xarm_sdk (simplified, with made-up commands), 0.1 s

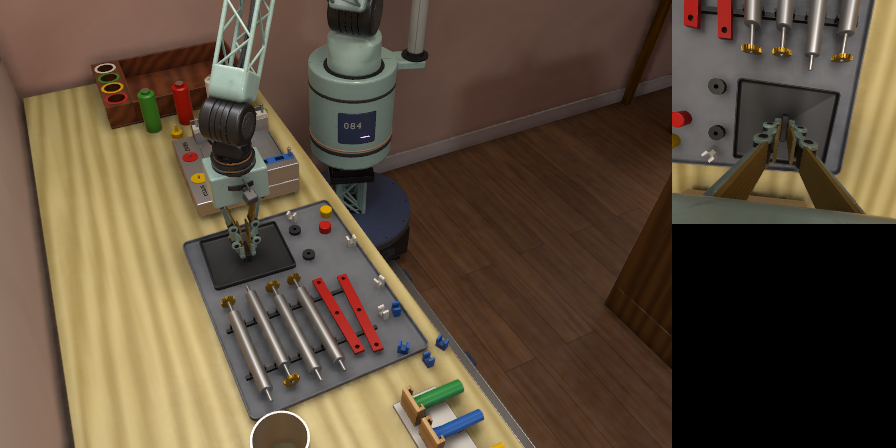R 751 -349 39, 0 0 -100, 28 -96 0, 11. Base. Camera 1701 -249 980, -73 8 -68, 11 99 0
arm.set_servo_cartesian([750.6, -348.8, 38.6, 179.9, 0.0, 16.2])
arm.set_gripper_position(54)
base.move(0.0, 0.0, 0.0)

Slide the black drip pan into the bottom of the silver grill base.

arm.set_servo_cartesian([750.6, -348.8, 50.1, 179.9, 0.0, 16.2])
arm.set_gripper_position(0)
base.move(0.1, 0.1, 0.0)
